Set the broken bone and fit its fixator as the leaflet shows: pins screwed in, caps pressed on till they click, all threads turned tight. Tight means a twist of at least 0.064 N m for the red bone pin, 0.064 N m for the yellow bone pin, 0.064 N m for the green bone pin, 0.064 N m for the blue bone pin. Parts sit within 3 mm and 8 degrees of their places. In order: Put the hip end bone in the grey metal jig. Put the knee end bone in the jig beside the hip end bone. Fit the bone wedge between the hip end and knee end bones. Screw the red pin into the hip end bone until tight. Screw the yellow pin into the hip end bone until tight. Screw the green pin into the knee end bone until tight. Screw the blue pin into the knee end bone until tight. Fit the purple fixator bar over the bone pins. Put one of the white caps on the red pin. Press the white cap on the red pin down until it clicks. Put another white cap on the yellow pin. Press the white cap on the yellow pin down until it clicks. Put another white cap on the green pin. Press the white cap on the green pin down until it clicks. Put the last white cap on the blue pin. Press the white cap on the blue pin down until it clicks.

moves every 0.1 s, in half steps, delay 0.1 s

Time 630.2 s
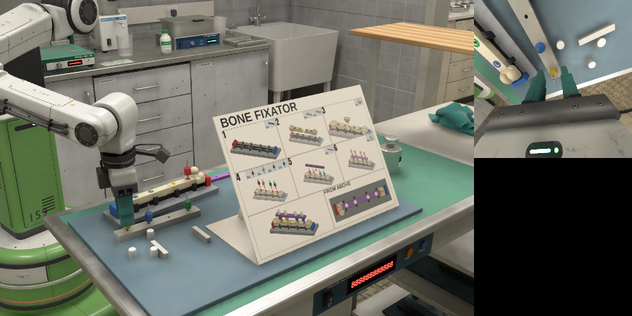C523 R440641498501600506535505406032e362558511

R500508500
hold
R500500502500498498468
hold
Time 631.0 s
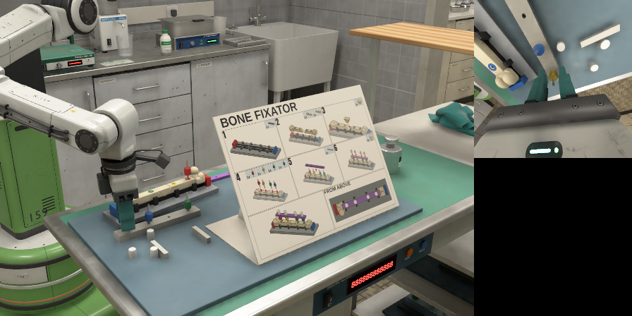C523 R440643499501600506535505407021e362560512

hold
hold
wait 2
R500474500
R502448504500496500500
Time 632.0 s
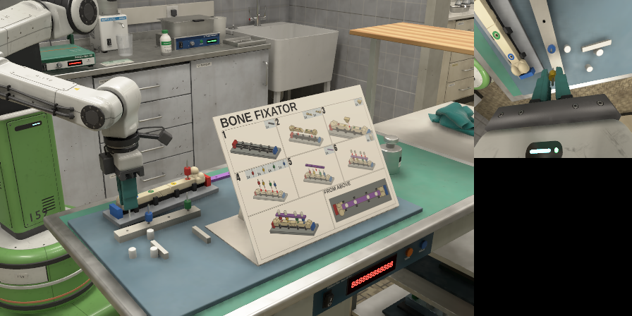C523 R442633502501600505549504413015e362552511

R524492556500392496500e524494492
R522496552498390498500e528490490
R522498548498390498500e530490490
R522500548500392498500e534494492
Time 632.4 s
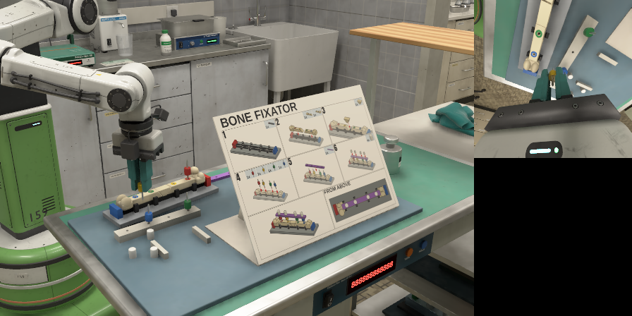C523 R447629513500600505595502469015e368550509

R520498546500392498500e530492492
R522500548498392498500
R522502550498392498500
R524498550498392498500
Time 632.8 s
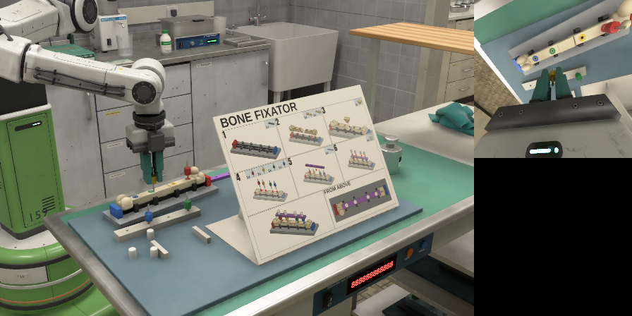C523 R452629525499600503583500556015e375548507

R526500556500392498500
R528498560500394498500
R526498554498414498500e550496496
R520498544498440498500e538504498
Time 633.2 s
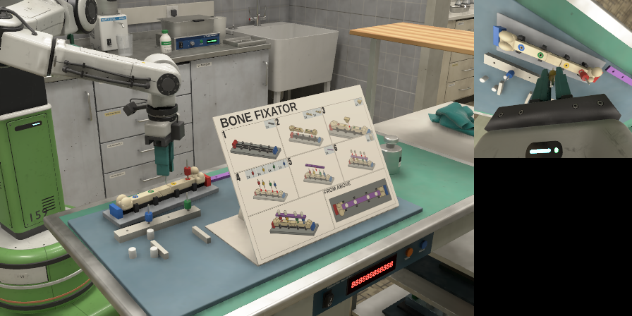C523 R458629536499600501518499598015e385545505

R510500524500470500500e524502500
R504500508500490500500e508502500
hold
hold
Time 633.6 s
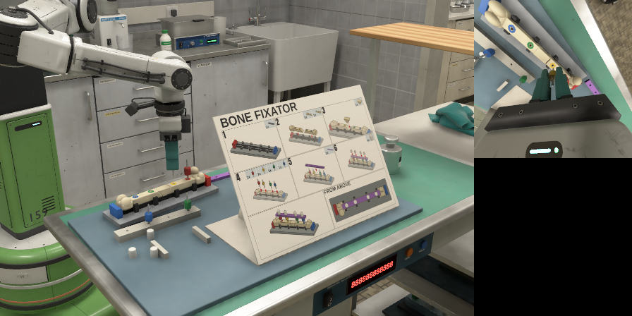C523 R460629542500600500490500600015e391545505

R500506500
R500516500
R500516500502500500500
R500512500
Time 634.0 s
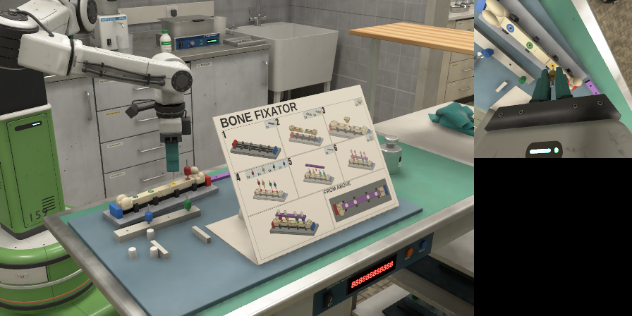C523 R461630542500600500490500600015e391547505

R500510500
R500510500
R500510500
R500512500
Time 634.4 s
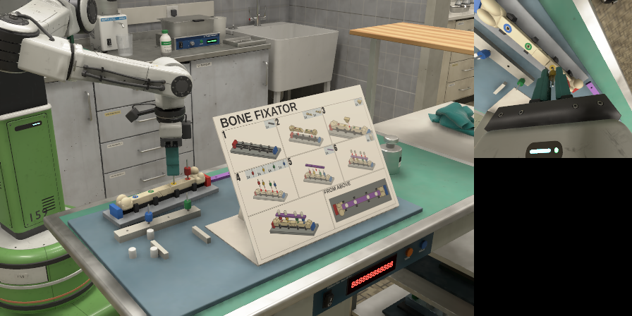C523 R460632542500600501490499600015e391548505

hold
hold
R500502502500544500500
R500502502500588498500
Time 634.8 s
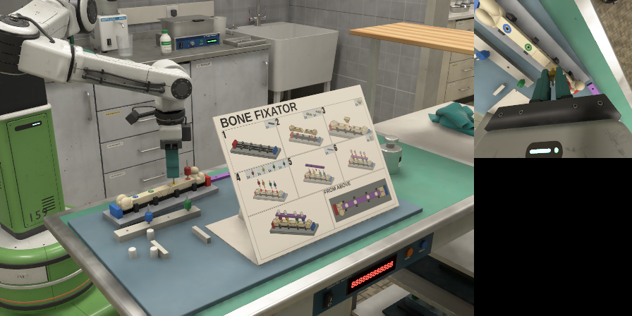C523 R460634542500600500490500600015e391549505

R500502502500606498500
R500502502502608500500e490534504
R500502502502608500500
R500502502500608498500
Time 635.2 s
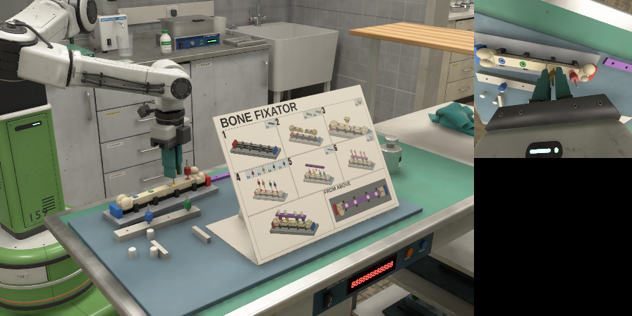C523 R460634542500600500556500583015e390553505

R500502502500608498500
R502502500502608500500e488538506
R502502500502608500500
R500502502500610498500
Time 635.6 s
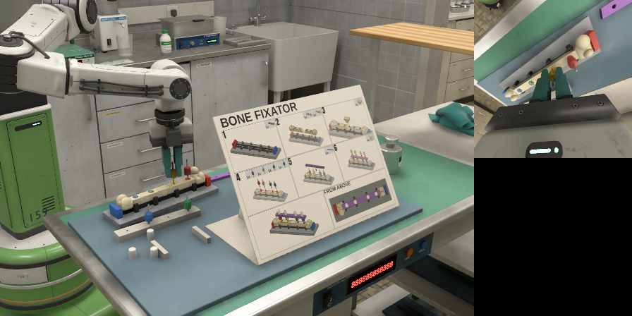C523 R460634542500600500598500519015e388559506

R500502502500610498500e488540510
R500502500500608500500
R500502500500608500500
R500502500500608498500e490544514
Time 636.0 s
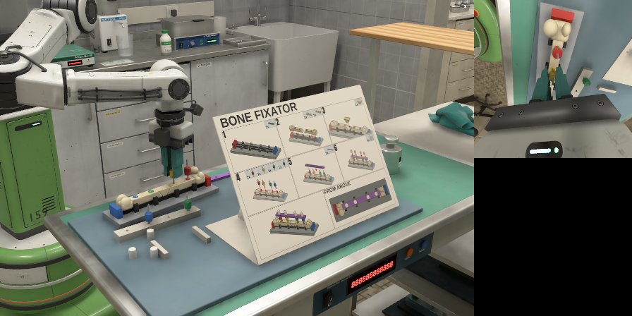C523 R460634542500600500588500452015e386567508

R500502502500608498500
R500502502500610500500
R500502500500610500500
R500502500500608500500e492548518
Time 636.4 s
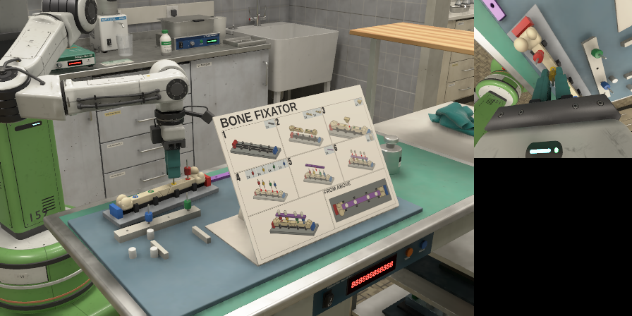C523 R460634542500600500518500402015e384575511

R500502500500608498500e494542518
R500502502500608498500e496518508
R500502500500608500500e498508504
R500502500500608500500e500504502
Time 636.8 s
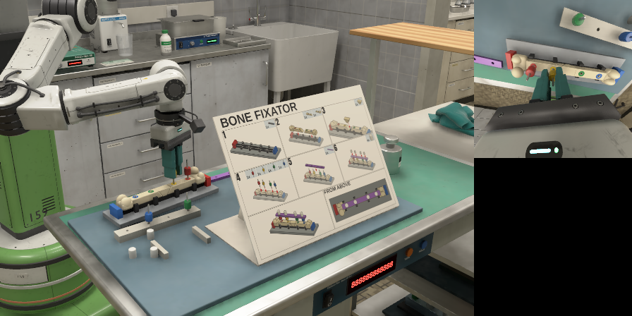C523 R460634542500600500451500413015e383582513

R500502500500610500500e500506502
R500502502500610500500e500502500
R500502502500608500500e500504502
R500502502500608500500e500500500
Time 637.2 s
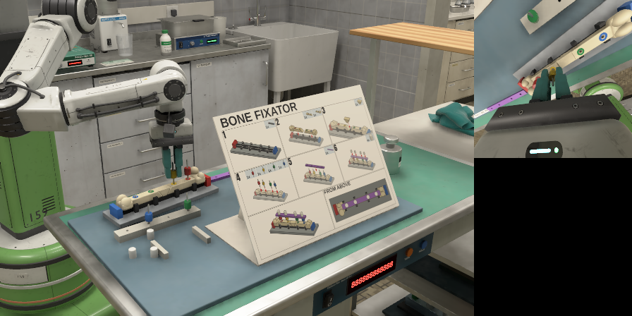C523 R460634542500600500401500483015e383583514

R500502500500608500500e500506502
R500502500500608500500e500502500
R500502502500608500500
R500502502500602500510
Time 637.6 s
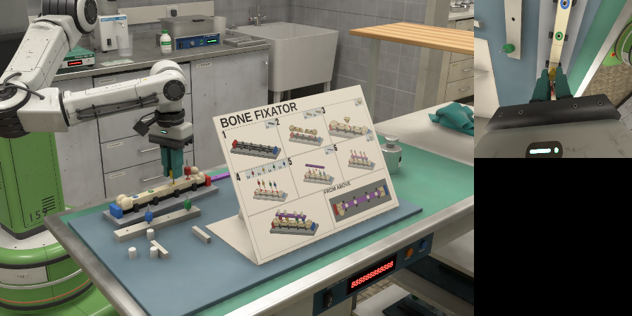C523 R460634542500600500418500557015e383583514

R500502502500574500500
R500502500500542500500
R500502500500518500500
hold
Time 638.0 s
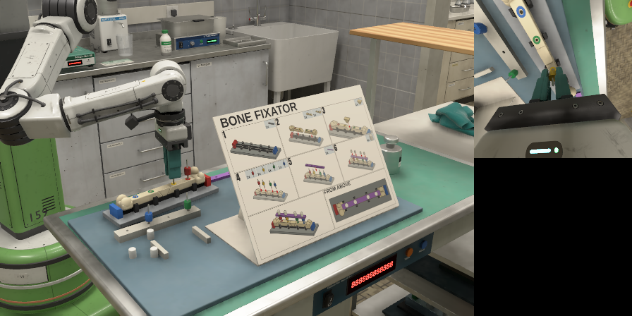C523 R460634542500600500459500591019e383589517

hold
hold
hold
R500500502500456500500
R500500502500412500500
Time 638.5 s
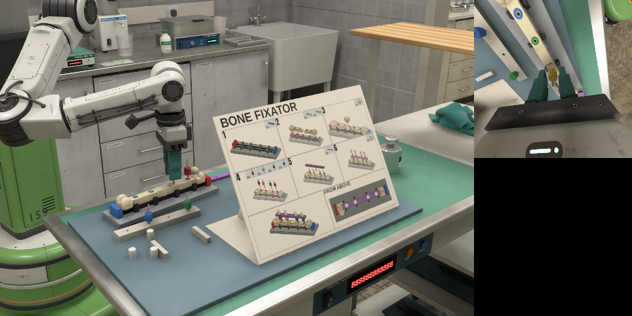C523 R460634542500600500459500591025e383589517

R500500500500392500500
R500498500500392500500
R500498500500392500500
R500500500500392500500
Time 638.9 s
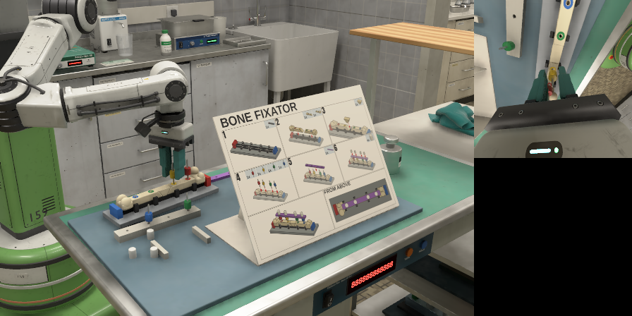C523 R461634542500600500407500536025e383580512

R500500500500392500500
R500498500500392500500
R500498500500392500500e508464490
R500500500500392500500
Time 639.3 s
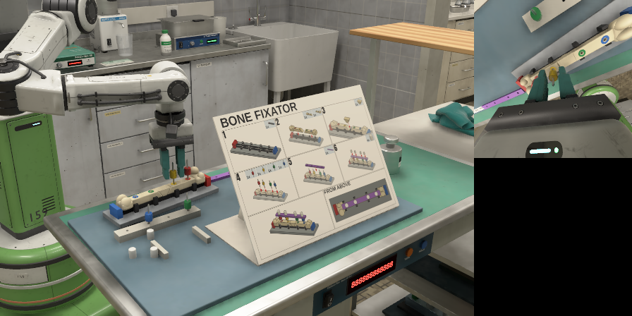C523 R461634542500600500409500458025e385570509

R500500500500392500500
R500498500500392500500
R500498500500392500500
R500500500500392500500e508472494
